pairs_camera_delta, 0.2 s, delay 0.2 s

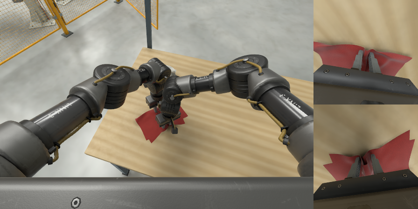R 50 103 799, -3 49 87, -89 39 -25, 31. L 6 26 848, 2 57 82, 88 -39 25, 19. Base. Head 0 58. Camera 746, 0 -53 -85

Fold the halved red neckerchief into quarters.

R: position x=+0 y=+1 z=+1 grip=+8 | L: position x=-1 y=+0 z=+0 rotation rx=-0.1 ry=+0.0 rz=+0.0 grip=+3 | base forward=+0 left=+0 turn_left=+0.0
